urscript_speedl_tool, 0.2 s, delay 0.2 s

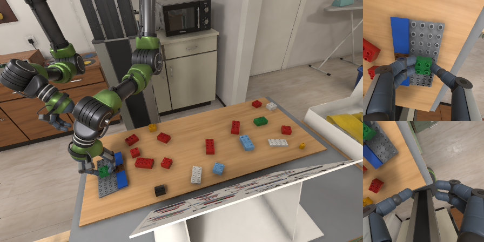R -442 425 499, 0 100 0, -100 0 6, 40, tips 0 -29 130, 12 28 131, -12 28 131. L -318 503 362, 5 100 3, -92 6 -40, 25, tips 0 21 144, 12 -22 146, -12 -22 146. Camera 547, -6 64 76, 100 9 0

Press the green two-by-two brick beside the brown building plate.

speedl(in_tool([0.000, 0.000, 0.000, 0.00, 0.00, 0.00]), a=5) # right
rq_move(174) # right
set_thumb([0.000, 0.000, 0.000]) # right
set_index([0.000, 0.000, 0.000]) # right
set_middle([0.000, 0.000, 0.000]) # right
speedl(in_tool([-0.003, -0.016, -0.002, 0.00, 0.00, 0.00]), a=5) # left
rq_move(234) # left
set_thumb([0.000, 0.000, 0.000]) # left
set_index([0.000, 0.000, 0.000]) # left
set_middle([0.000, 0.000, 0.000]) # left
